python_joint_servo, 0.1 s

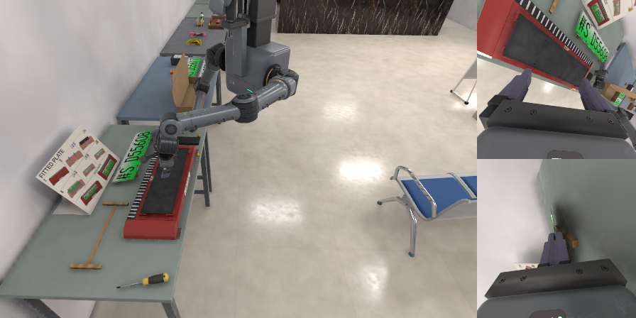R joints -11 41 -39 90 69 -36 -47, 406 -512 41, 65 -69 -32, -22 23 -95, 2. L joints 95 16 -100 45 -71 37 -76, 653 91 311, -4 -52 -85, -36 -79 50, 94. Torso joints 548. Base. Camera 1020 943 1100, -53 -54 -66, -72 69 1
right.servo_j([-0.199, 0.708, -0.674, 1.566, 1.197, -0.625, -0.816])
right.gripper.move(0.002)
left.servo_j([1.661, 0.274, -1.745, 0.787, -1.247, 0.652, -1.327])
left.gripper.move(0.094)
torso.move(0.548)
base.move(0.000, 0.000, 0.000)

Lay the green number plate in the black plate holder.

right.servo_j([-0.205, 0.719, -0.668, 1.584, 1.188, -0.639, -0.814])
right.gripper.move(0.001)
left.servo_j([1.661, 0.274, -1.745, 0.788, -1.247, 0.651, -1.327])
